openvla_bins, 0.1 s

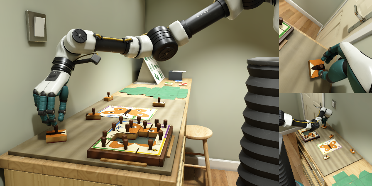R -239 74 687, -2 98 19, -29 18 -94, 27, tips 15 26 125, 23 68 126, 7 68 126, -10 40 66, -22 39 60. Base. Camera 277, 1 -98 -19

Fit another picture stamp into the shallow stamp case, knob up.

127 133 128 128 128 128 38 128 128 128 128 128 128 128 128 128 128 128 128 128 128 128 128 128 128
